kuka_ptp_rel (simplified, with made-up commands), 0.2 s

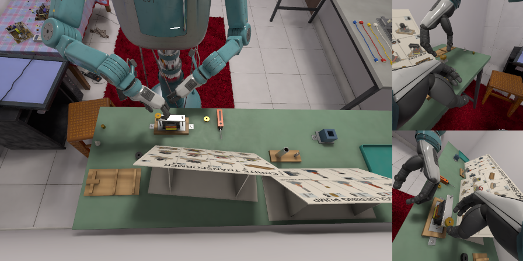R joints 57 22 -60 90 62 -65 -13, 496 -16 926, 0 0 -100, 40 92 0, 38, tips 15 21 124, 24 74 125, 6 75 125. L joints 11 22 -26 114 51 -66 14, 368 41 872, -29 -50 -82, -87 50 0, 37, tips 15 -21 124, 23 -73 125, 6 -74 125. Torso joints 349. Base. Camera 868 86 1558, -42 6 -90, 3 100 6

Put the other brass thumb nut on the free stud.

R: GRIP(32.7)
R: SET_thumb({thumb_x 0.1, thumb_y 1.1, thumb_z 0.1})
R: SET_index({index_x 0.0, index_y -1.8, index_z -0.3})
R: SET_middle({middle_x 0.0, middle_y -1.6, middle_z -0.3})
L: PTP_REL {A1 0.07, A2 -0.06, A3 -0.05, A4 -0.06, A5 -0.05, A6 -0.01, A7 0.03}
L: GRIP(37.6)
